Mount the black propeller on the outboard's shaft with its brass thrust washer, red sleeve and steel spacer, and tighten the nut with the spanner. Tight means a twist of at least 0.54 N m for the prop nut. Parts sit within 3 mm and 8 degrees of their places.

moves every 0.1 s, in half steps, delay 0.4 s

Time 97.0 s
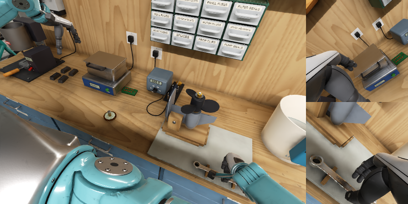C543 R571646311500600500543500590033t515523625i522571626m504571626e552552234 L414576411500600500471500404096t515512623i521394624m504394625e343560372

R498466500
R500486500
hold
hold
R500500500
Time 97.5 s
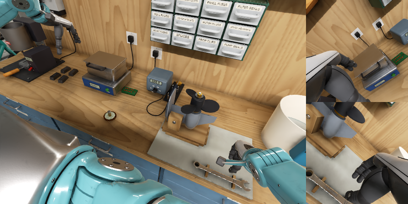C543 R571626312500600500543500590033t515523625i522571626m504571626e546537232 L414576411500600500471500404096t515512623i521394624m504394625e343560372

hold
hold
hold
hold
hold
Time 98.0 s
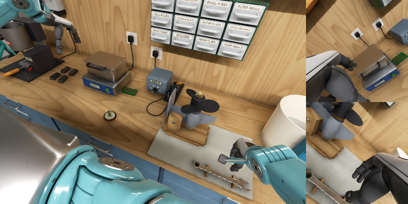C543 R571625312500600500543500590033t515523625i522571626m504571626e546537232 L414576411500600500471500404096t515512623i521394624m504394625e343560372

hold
hold
hold
hold
hold
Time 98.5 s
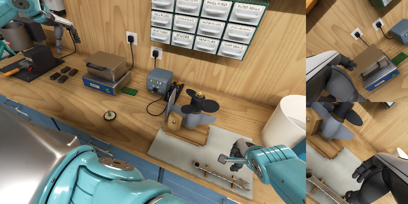C543 R571625312500600500543500590033t515523625i522571626m504571626e546537232 L414576411500600500471500404096t515512623i521394624m504394625e343560372

done
